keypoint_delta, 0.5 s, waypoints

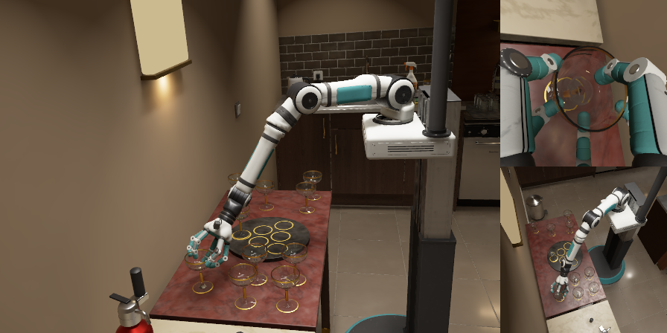R -229 819 1337, -55 66 -50, -49 23 84, 77, tips 0 -52 147, 32 -10 143, 29 44 147, -21 28 144, -33 -11 144. Camera 954, -3 35 94, 100 8 0

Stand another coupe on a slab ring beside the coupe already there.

R558449574458502528498498527t500507499i508498503m498489499r497505502l495498502
